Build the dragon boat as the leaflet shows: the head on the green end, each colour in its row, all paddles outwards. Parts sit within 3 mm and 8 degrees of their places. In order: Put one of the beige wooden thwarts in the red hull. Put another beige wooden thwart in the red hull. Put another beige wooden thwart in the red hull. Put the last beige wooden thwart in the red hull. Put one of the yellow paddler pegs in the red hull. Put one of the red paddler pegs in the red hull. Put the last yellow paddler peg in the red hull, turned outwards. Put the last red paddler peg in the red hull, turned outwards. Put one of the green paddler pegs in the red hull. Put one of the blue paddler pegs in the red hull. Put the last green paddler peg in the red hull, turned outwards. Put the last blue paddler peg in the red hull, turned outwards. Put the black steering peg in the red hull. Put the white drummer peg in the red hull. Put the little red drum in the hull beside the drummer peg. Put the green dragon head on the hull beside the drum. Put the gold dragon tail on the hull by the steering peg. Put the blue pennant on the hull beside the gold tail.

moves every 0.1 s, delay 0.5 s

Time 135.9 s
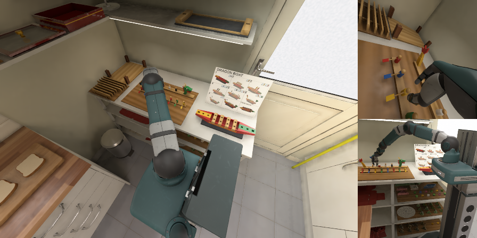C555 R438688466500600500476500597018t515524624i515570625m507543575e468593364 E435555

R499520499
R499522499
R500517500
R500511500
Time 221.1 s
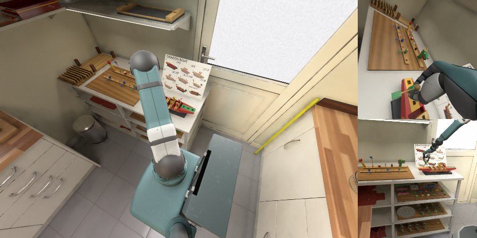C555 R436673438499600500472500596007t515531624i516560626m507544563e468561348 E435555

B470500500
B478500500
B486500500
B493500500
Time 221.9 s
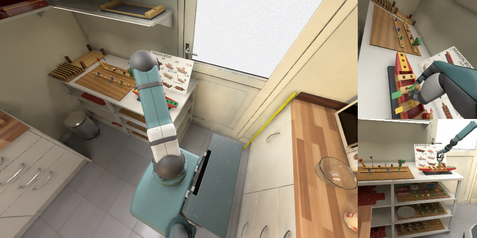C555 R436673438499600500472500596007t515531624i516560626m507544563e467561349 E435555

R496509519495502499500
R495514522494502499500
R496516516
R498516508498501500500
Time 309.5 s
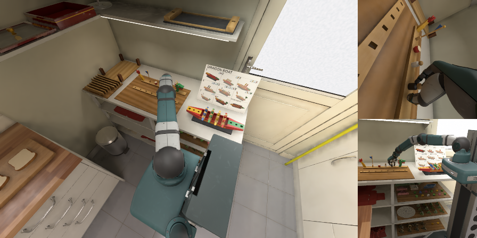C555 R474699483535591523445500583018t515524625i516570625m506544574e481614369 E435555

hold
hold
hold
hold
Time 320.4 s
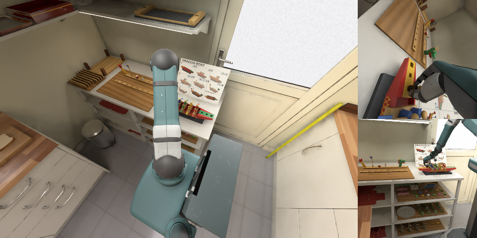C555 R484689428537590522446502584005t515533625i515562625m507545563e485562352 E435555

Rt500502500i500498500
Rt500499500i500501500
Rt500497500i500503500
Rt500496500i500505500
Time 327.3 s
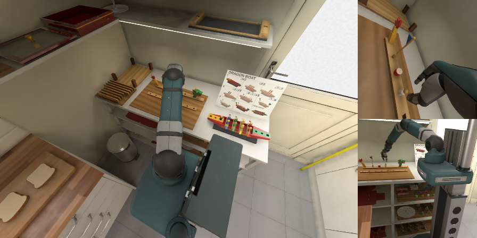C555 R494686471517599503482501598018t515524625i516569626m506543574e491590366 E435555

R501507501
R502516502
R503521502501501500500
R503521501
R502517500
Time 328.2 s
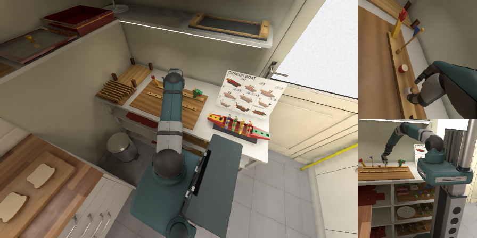C555 R495695472517599503482500598018t515524625i516569626m506543574e492597367 E435555

hold
hold
hold
R500501499t500506500i500494500
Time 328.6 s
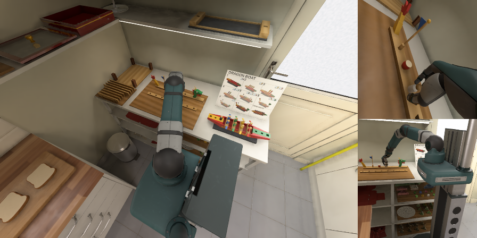C555 R496699472517598504483499598018t515524625i516569626m506543574e492599368 E435555

hold
R500500500499500500500t500506500i500494500
R500500500t500505500i500493500
Rt500504500i500494500
Rt500502500i500498499
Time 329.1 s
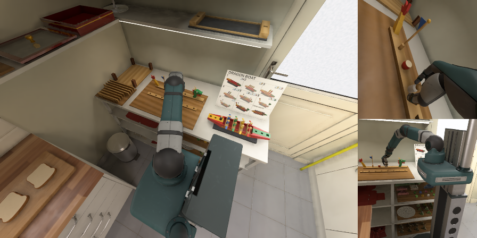C555 R496699472517598504483499598016t515525625i516568626m506543574e492599368 E435555

Rt500504499i501494498m500500499
Rt500508498i501490497m500500497
R500499500
R500494500m500500497
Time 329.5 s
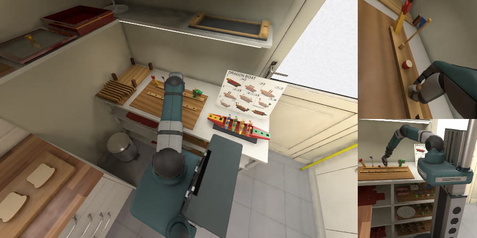C555 R496699472517598503483500598007t515531625i515562626m506543574e492600368 E435555

R500488499t501508497m500500497
R500482497m500500497
R500478494m500500497
R499475481
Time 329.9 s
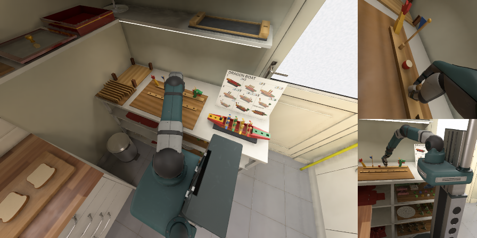C555 R496699472517598503483500598006t515531625i515561626m506544572e492600368 E435555

R499473467m500500497
R499474457
R499477452m500500497
R499479450
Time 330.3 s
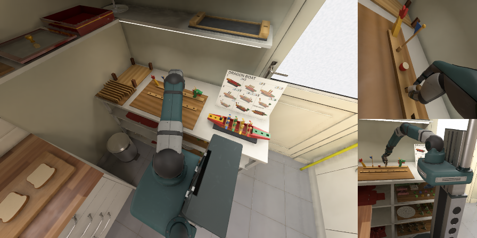C555 R496692470517598503483500598006t515531624i515560626m506544569e492593366 E435555

R499479451m500501497
R499480453
R499482455
R499485462
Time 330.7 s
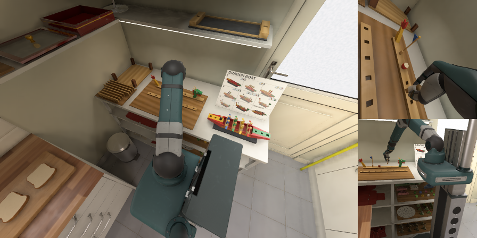C555 R495682454517598504483499598006t515531624i515560626m506544566e491571358 E435555

R500488471
R500492481
R500495488
R500498494
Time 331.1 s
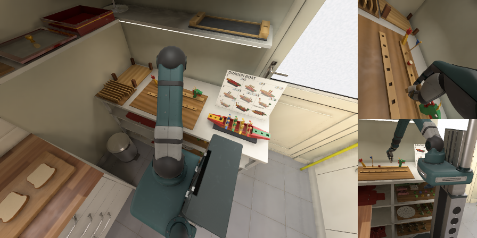C555 R494673433517598504483499598007t515531624i515560626m506545563e491554345 E435555

hold
hold
hold
B499500500
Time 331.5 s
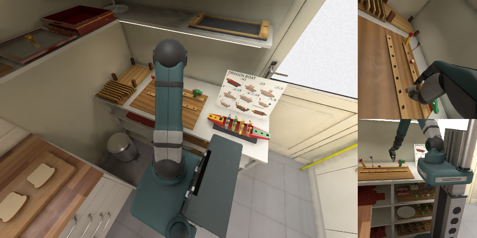C555 R494669423517598503483500598007t515531624i515560626m506545563e491548339 E435555

B494500500
B486500500
B478500500
B472500500
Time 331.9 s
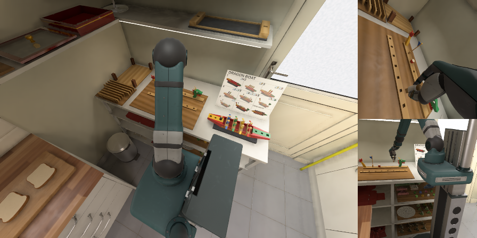C555 R494669423517598503483500598007t515531624i515560626m506545563e491548338 E435555

B466500500
B459500500
B453500501
B447500501
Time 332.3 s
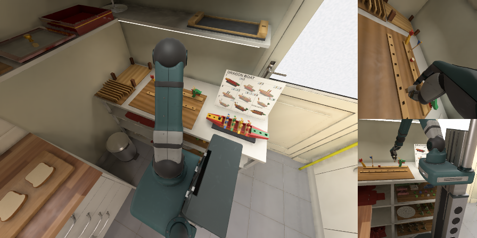C555 R495669423517598503483500599007t515531624i515560626m506545563e491548338 E435555

B443500501
B439500500
B435500500
B432500501
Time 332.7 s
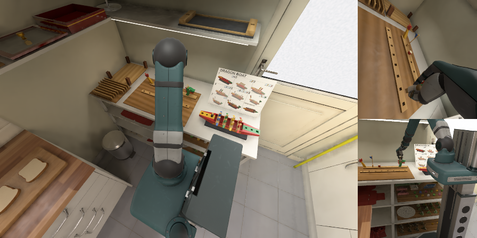C555 R494669423517598503483500599007t515531624i515560626m506545563e491548338 E435555

B430500501
Rt500507498 B429500501
B428500500
B428500500
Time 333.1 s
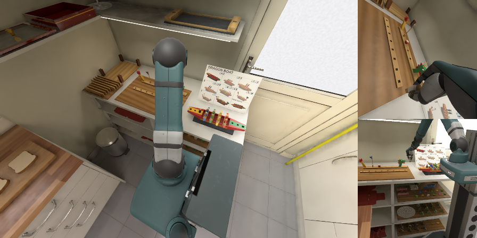C555 R494669423517598503483500599007t515531624i515560626m506545563e491548338 E435555

B429500501
B430500501
B433500501
B436500500
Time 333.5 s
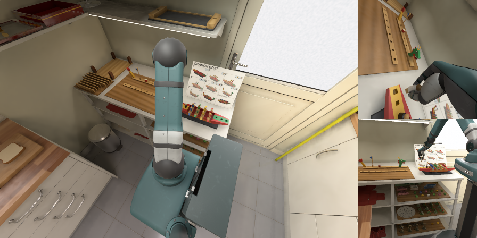C555 R494669423517598503483500598007t515531624i515560626m506545563e491548339 E435555

B439500500
B444500501
B449500501
B454500500
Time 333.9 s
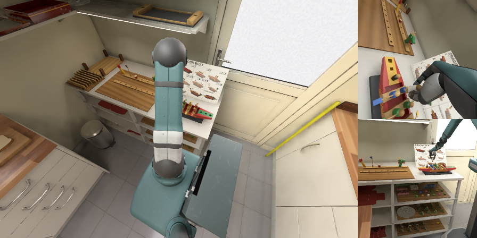C555 R494669423517598503483500598007t515531624i515560626m506545563e490548339 E435555

B460500500
B467500500
B474500500
B480500500
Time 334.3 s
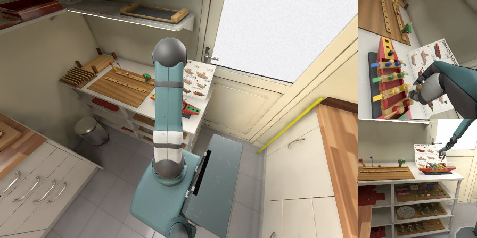C555 R494669423517598503483500598007t515531624i515560626m506545563e490548339 E435555

B487500500
hold
hold
hold
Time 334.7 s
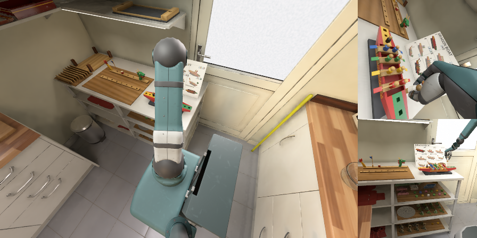C555 R494669423517598503483500598007t515531624i515560626m506545563e490548339 E435555

hold
hold
hold
hold
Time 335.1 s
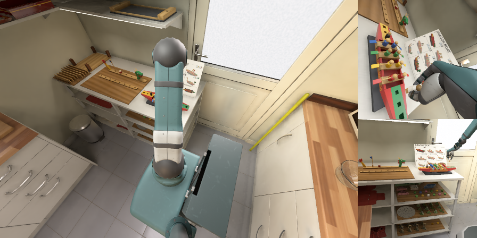C555 R494669423517598503483500598007t515531624i515560626m506545563e491548338 E435555

R501505501
R502512502
R502520504499499499500
R502526504
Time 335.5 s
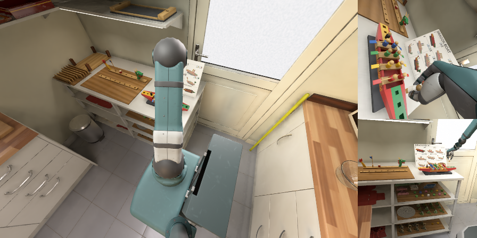C555 R494669423517598503483500598007t515531624i515560626m506545563e491548339 E435555

R501525503
R500520502
R500513501
R500509500
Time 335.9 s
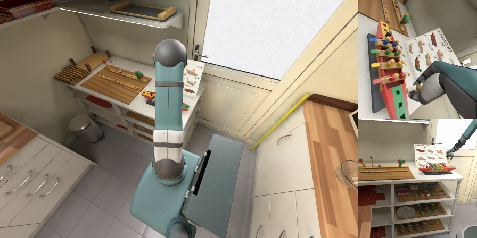C555 R495674424518598502482501598007t515531624i515560626m506545563e491551342 E435555

hold
R500501499
hold
hold
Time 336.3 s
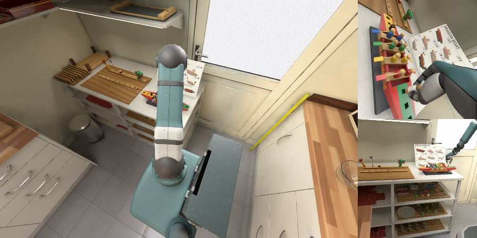C555 R495683425518598502482502598007t515531624i515560626m506545563e492557347 E435555

hold
hold
hold
R500501500500501501500
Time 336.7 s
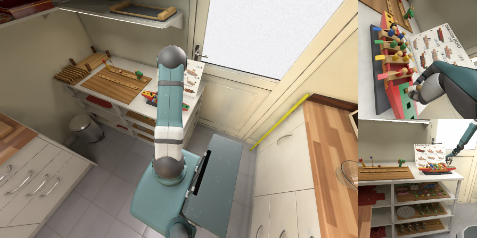C555 R495684425518598502482501598007t515531624i515560626m506545563e492557348 E435555

R500503501t501508498
R500506501500501501500
R500508500
hold
R500502500
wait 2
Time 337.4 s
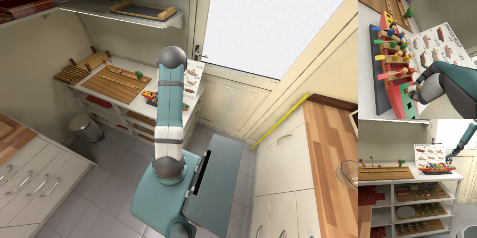C555 R495685425517598502483501599007t515531624i515560626m506545563e492558349 E435555

R500503500
R500506500
R500506500
R500505500
hold
